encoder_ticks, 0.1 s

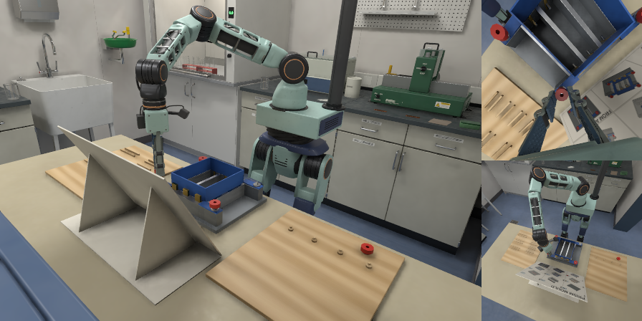R joints 52 65 66 91 -63 67 -122, 565 -115 105, 0 1 -100, 50 87 1, 28. Torso joints 442. Base. Camera 1103 628 521, -72 -57 -40, -63 77 3
2643,2792,2795,3081,1328,2814,658,28,442,0,0,2048

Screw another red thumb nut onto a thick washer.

2638,2797,2790,3076,1324,2810,657,0,442,0,0,2048
